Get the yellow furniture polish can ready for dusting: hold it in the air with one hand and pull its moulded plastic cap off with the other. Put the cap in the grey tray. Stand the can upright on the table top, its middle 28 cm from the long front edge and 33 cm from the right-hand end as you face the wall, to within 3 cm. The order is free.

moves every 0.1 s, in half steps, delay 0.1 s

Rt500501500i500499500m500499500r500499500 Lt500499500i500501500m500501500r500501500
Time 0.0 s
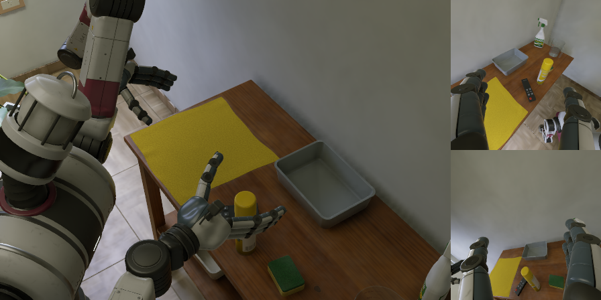C546 R500702420566507575568535436126t500425645i523574647m500574647r477574647e431696303 L447747532583550475471499404126t500576645i523426647m500426647r477426647e438658511

R499504502t500509500i500491500m500491500r500491500 L512502496498502499500t500491500i500509500m500509500r500509500e513506502
R498512506498498499500t500512500i500488500m500488500r500488500 L530508491496506495500t500488500i500512500m500512500r500512500e535518512
R500520510t500511499i500489499m500489499r500489499 L552514484495510489500t500489500i500511500m500511500r500511500e557532519
R499524512497498498500t500508499i500490499m500490499r500490499 L568518481492514487500t500491500i500511500m500511500r500511500e561536517
R498526513495498497500t500507500i500489500m500489500r500489500 L581520473491516484500t500493500i500511500m500511500r500511500e543528512
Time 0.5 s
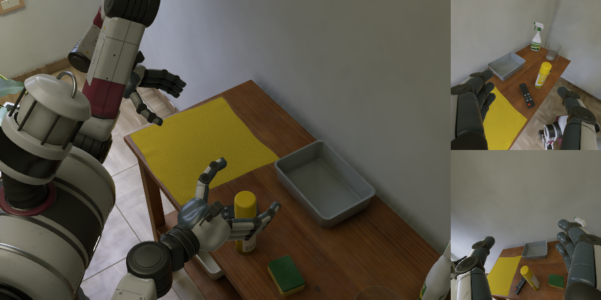C546 R500705422566507575569534436104t500438645i523559647m500559647r477559647e434699303 L457749529584544467464497407105t500563645i523440647m500440647r477440647e448664514

R495530514494496498500t500506500i500495500m500495500r500495500 L590520464491518482500t500494500i500511500m500511500r500511500e523518509
R495534518494496498500t500507500i500495500m500495500r500495500 L593520459489518480500t500494500i500504500m500504500r500504500e516514508
R497540519495496497500t500502500i500499500m500499500r500499500 L596520459488518482500t500493499i500504500m500504500r500504500e518514510
R497542522495496497500t500509501i500492500m500492500r500492500 L597518457488516485500t500498500i500500499m500500499r500500499e516514508
R495544521495494497500t500501499i500499500m500499500r500499500 L596516451488514485500t500491501i500508500m500508500r500508500e520514506
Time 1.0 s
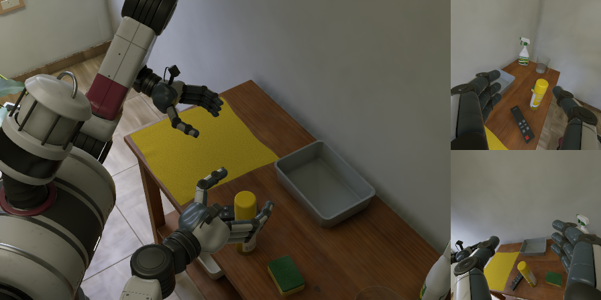C546 R499715427563510577572529437089t500445646i523551647m500551647r477551647e439703306 L482754518582526449449495414087t500554645i523450647m500450647r477450647e454668517

R493546522492494497500t500504500i500497500m500497500r500497500 L591512448489510488500t500498500i500501500m500501500r500501500e521516502
R494548523492496497500t500500499i500502500m500502500r500502500 L590510445490508490500t500492499i500504500m500504500r500504500e521514497
R496548524492496497500 L590508443490506493500t500499499i500498500m500498500r500498500e523512491
R496548524495496497500 L589506440489504498500e523510484
R494548523495496497500 L587502436489500502500e521504473
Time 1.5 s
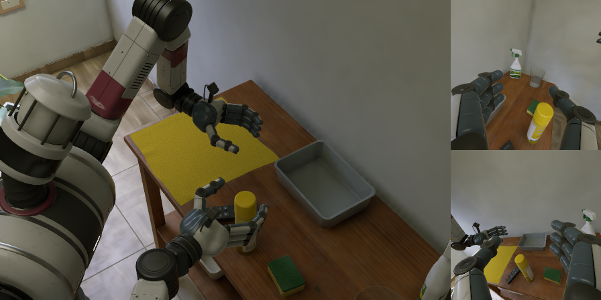C546 R497728433560512579576523439086t500447645i523550647m500550647r477550647e447710309 L506757503579514441441491419079t500550645i523452647m500452647r477452647e460672515

R494548523494496498500 L584500434488494507500e519498462
R494546523494496498500 L583496431490490510500e513490449
R494546523494496498500 L580492429492488516500e505480436
R495546521492496497500 L577488426491486523500e494472423
R494546523493496496500 L573482429493482529500e482466413
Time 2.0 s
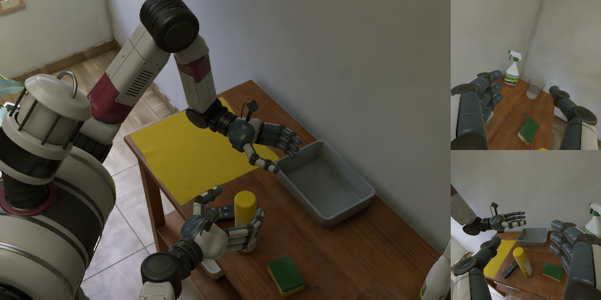C546 R495740439558516580578517440086t500447645i523550647m500550647r477550647e453717314 L528756485582518446450476417081t500550645i523452647m500452647r477452647e463669501

R494548523494496498500 L565478433494482530500e471462410
R494548523494496498500 L557478437498482532500
R494546523494496498500 L551476443499482533500
R493546524494496498500 L546474447501484534500
R494548523494496498500 L541472453504486534500
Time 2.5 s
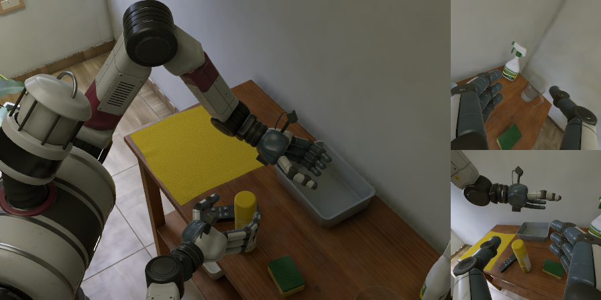C546 R494753445555519581581512443086t500447645i523550647m500550647r477550647e459725320 L543751469581541457473462412081t500550645i523452647m500452647r477452647e454661481

R494548523495496497500 L536472457505488535500
R494546523495496497500 L532474464508490532500
R493546524494496498500 L524476472510494528500e486492556
R494544523 L520476482510496521500e494498542
R497538519496498499500 L520476492509496516500e497500483
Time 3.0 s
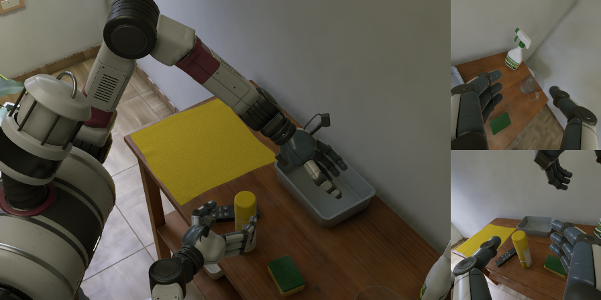C546 R492765452553521582583508445086t500447645i523550647m500550647r477550647e463733326 L551744461569564467490463408081t500550645i523452647m500452647r477452647e449657486

R495536514497498498500 L517482490509498516500e499502412
R495536514497496498500 L515478486513500521500e502514366
R494540520495496497500 L515470486518502527500e508528367
R495540521494496498500 L514468490521504529500e515536399
R497538519496498499500 L514466497524506528500
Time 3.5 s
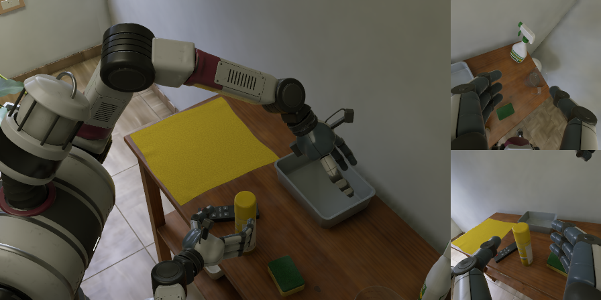C546 R491776456551524583585504447086t500447645i523550647m500550647r477550647e465739332 L555737458555580476495474404081t500550645i523452647m500452647r477452647e450662459

R494534515497498498500 L509466504525508527500
R495532514497498498500 L506466509525510524500
R497528512496498499500 L504470515523510520500
R497524512 L503474517520510516500
R498520511498498499500 L502480516518508512500
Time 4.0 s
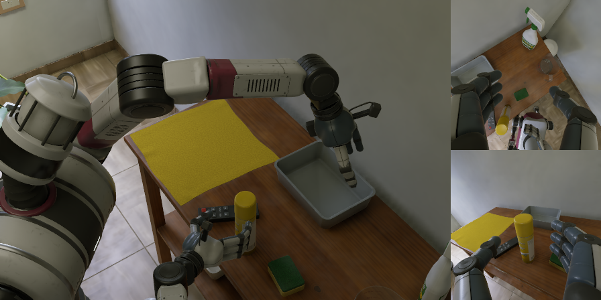C546 R490784460550526583586501448086t500447645i523550647m500550647r477550647e466744336 L556729461535593491490494401081t500550645i523452647m500452647r477452647e458669453

R497518508498498499500 L501484513513506509500
R499512504 L500490507507504507500
hold
L500500500500500500500
hold
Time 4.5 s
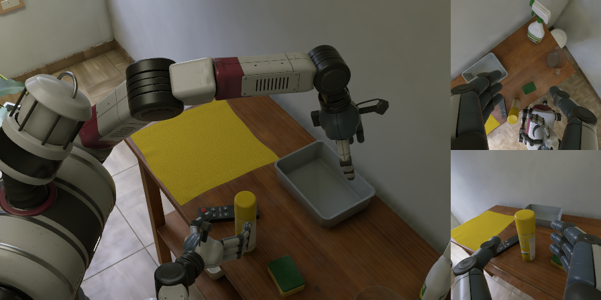C546 R489786461549526583586500449086t500447645i523550647m500550647r477550647e467746337 L556727463530595496487500401081t500550645i523452647m500452647r477452647e460671453

R500500500
R500510500e504506501 L503512499e504504505
R500528500e515518503 L506534499e508514510
R503546499501500503500e525534505 L508554498501500503500e512524511
R504556501e530544506 L508560498e510528510
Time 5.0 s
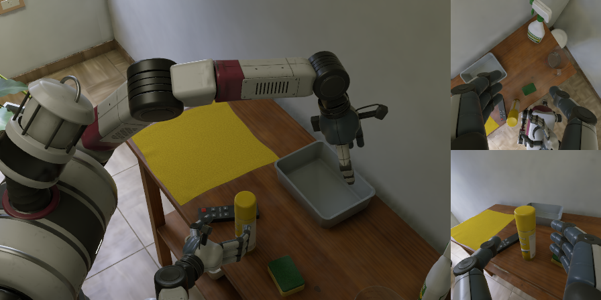C546 R489792461549526583586501449086t500447645i523550647m500550647r477550647e469750338 L557734463529596496487500401081t500550645i523452647m500452647r477452647e462674454

R500556500e530548506 L503558499e505526506
R497546501e532544507 L497546501500500500500e502524504
R499538502e534538506 L494534501e499524497
R500526500e536528508 L494520501e494534469
R500508500499500497500e529508507 L494504501499500497500e495530461
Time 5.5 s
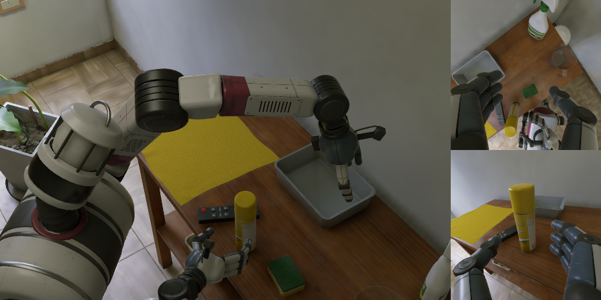C546 R490804461549526583586502449086t500447645i523550647m500550647r477550647e478762340 L557746463529596496487500401081t500550645i523452647m500452647r477452647e462681453

R498496499
hold
hold
hold
R507528514500502500500 L509514504499494502500
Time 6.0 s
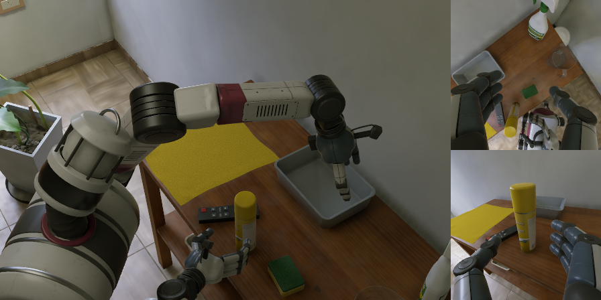C546 R489804461549526583586500449086t500447645i523550647m500550647r477550647e480761340 L557745463530595496487500401081t500550645i523452647m500452647r477452647e461683450

R509548533500506500500 L513518513500490500500
R516562547500508500500 L519528518500486500500
R525562553500510500500 L524532519500484500500
R529548556500510500500 L521530519500482500500
R529532553 L518526520500484500500
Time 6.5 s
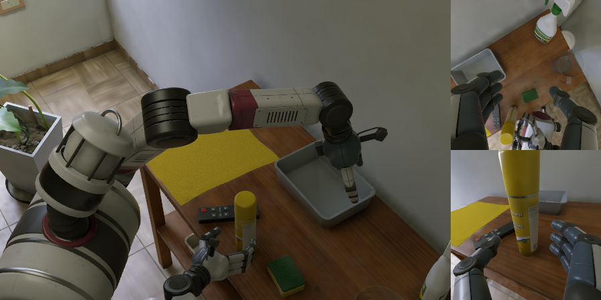C546 R495818473555526580582500443086t500447645i523550647m500550647r477550647e480774354 L561751467530595500500500400081t500550645i523452647m500452647r477452647e467686450

R527518542 L514522515501488498500
R522510532500502500500 L512518511501490498500
R514504519 L505510506
R506500509 L503504502
R502500501
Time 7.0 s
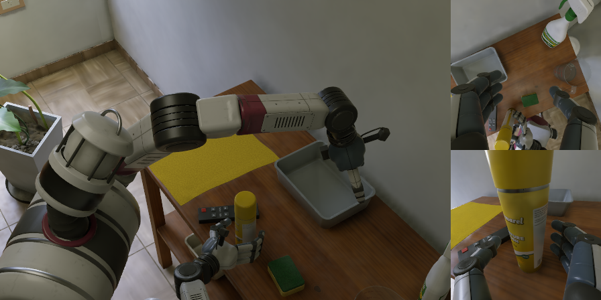C546 R499820481556526579582500442086t500447645i523550647m500550647r477550647e480776362 L564755470530595502507500400081t500550645i523452647m500452647r477452647e470688450

hold
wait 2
Rt500505500i500496500m500496500r500496500
R500500500t500513500i500488500m500488500r500488500
Ri500488500m500488500r500488500
Ri500488500m500488500r500488500
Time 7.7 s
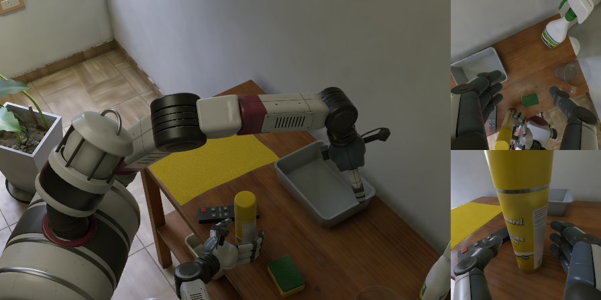C546 R499820481556526579582500442072t500454645i523544647m500544647r477544647e480776362 L564755470530595502507500400081t500550645i523452647m500452647r477452647e470689450

Rt500505500i500488500m500488500r500488500
Rt500504500i500488500m500488500r500488500
Rt500511500i500488500m500502500r500501500
Rt500512500i500495500
Rt500508499i500497499m500494499r500495499
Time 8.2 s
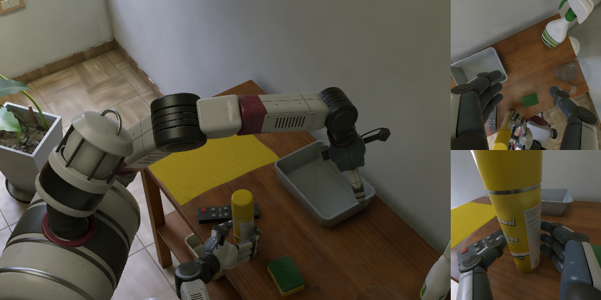C546 R499820481556526579582500442055t500462645i523531647m500534647r477534647e480776362 L564755470530595502507500400081t500550645i523452647m500452647r477452647e470689450

Rt500522494i500485496m500483497r500483497
Rt500536486i500473492m500474494r500474494
Rt500542482i500472491m500475493r500475493
R503496499t500543481i500472491m500474493r500474493
R514482497
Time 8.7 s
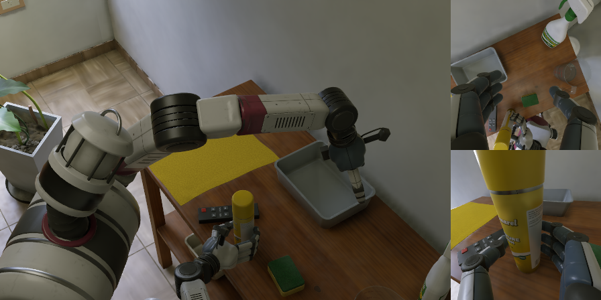C546 R499820481556526579582500442050t500464645i523530647m500532647r477531647e480776362 L564755470530595502507500400081t500550645i523452647m500452647r477452647e470689450

R528462495
R550452490
R569450487500502500500
R584456482500506500500
R590464481500508500500
